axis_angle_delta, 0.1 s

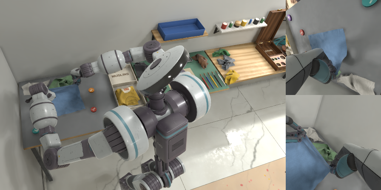R 780 95 110, 1 1 -100, 99 12 1, 0, tips 21 53 152, 31 65 156, 6 55 152. L 827 322 104, 87 -4 -48, 42 57 71, 0, tips 18 -51 153, 30 -61 154, 6 -59 153. Base. Camera -381 511 1531, 45 -42 -78, -58 -81 10

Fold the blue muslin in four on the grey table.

right position: -1.6 0.4 -0.3; rotation: -0.99 0.09 -0.12 0.3; thumb: 0.4 2.7 -1.3; index: -0.2 -2.5 -1.1; middle: 0.1 -0.4 -0.2
left position: -1.5 0.9 -0.3; rotation: 0.91 -0.21 0.36 0.5; thumb: 0.7 -3.2 -1.5; index: -0.2 2.2 -1.0; middle: 0.1 0.8 -0.5
base: 0.0 0.0 0.0
